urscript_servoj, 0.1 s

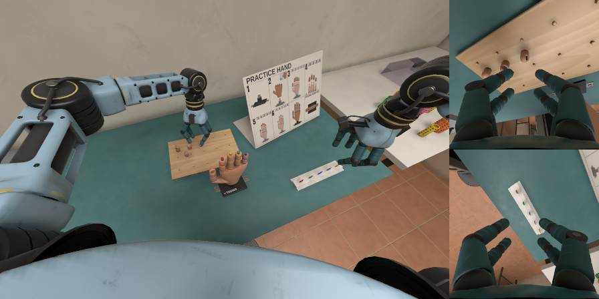R joints 116 79 -107 122 -82 94 -135, 391 -319 201, 0 0 -100, 100 -4 0, 45, tips 19 -31 131, 19 31 131, -19 31 131, -19 -31 131. L joints 90 29 -104 75 -74 91 -50, 486 156 83, -31 2 -95, -8 -100 0, 33, tips 18 25 131, 19 -25 131, -19 -25 131, -19 25 131. Torso joints 659. Base. Camera 125 6 566, 55 6 -83, 10 -99 0
servoj([2.0293, 1.3834, -1.8742, 2.1290, -1.4278, 1.6488, -2.3602]) # right
rq_move(151) # right
set_thumb([0.019, -0.031, 0.131]) # right
set_index([0.019, 0.031, 0.131]) # right
set_middle([-0.019, 0.031, 0.131]) # right
set_ring([-0.019, -0.031, 0.131]) # right
servoj([1.5744, 0.5001, -1.8118, 1.3028, -1.2963, 1.5812, -0.8803]) # left
rq_move(179) # left
set_thumb([0.018, 0.025, 0.131]) # left
set_index([0.019, -0.025, 0.131]) # left
set_middle([-0.019, -0.025, 0.131]) # left
set_ring([-0.019, 0.025, 0.131]) # left
set_torso([0.659])
set_base([0.000, 0.000, 0.0000])

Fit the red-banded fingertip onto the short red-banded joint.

set_index([0.019, 0.032, 0.131]) # right
set_middle([-0.019, 0.032, 0.131]) # right
servoj([1.5492, 0.4937, -1.8205, 1.2940, -1.3213, 1.5424, -0.8743]) # left
set_index([0.019, -0.024, 0.131]) # left
set_base([0.000, 0.000, -0.0004])
